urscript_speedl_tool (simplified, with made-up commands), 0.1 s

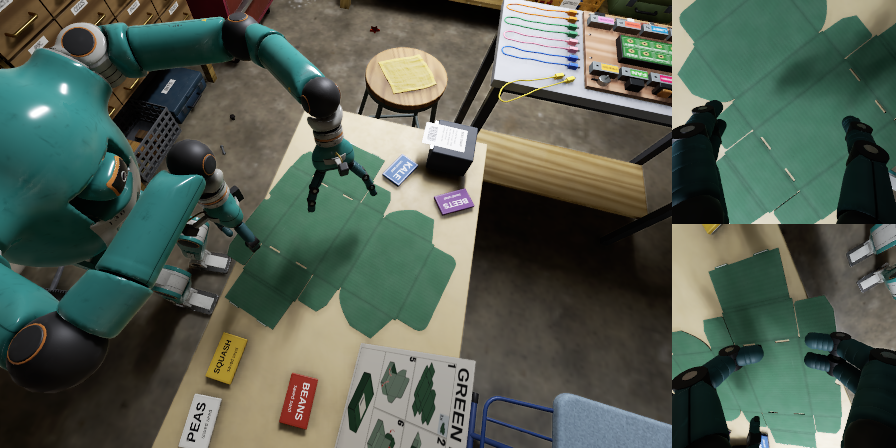R -204 656 267, 11 98 -16, -74 19 64, 40, tips 0 -29 129, 12 28 130, -12 28 130. L 16 654 371, 18 90 -39, -95 6 -31, 126, tips 0 75 145, 12 -74 147, -12 -74 147. Base. Camera 769, 0 91 42, 100 0 0

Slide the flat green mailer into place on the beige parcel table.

right: speedl(in_tool([0.001, 0.006, 0.039, 0.00, 0.00, 0.00]), a=5)
right: rq_move(174)
right: set_thumb([0.000, 0.000, 0.000])
right: set_index([0.000, 0.000, 0.000])
right: set_middle([0.000, 0.000, 0.000])
left: speedl(in_tool([-0.030, 0.005, 0.076, 0.00, 0.00, 0.00]), a=5)
left: rq_move(0)
left: set_thumb([0.000, 0.000, 0.000])
left: set_index([0.000, 0.000, 0.000])
left: set_middle([0.000, 0.000, 0.000])
set_base([0.000, 0.000, 0.00])
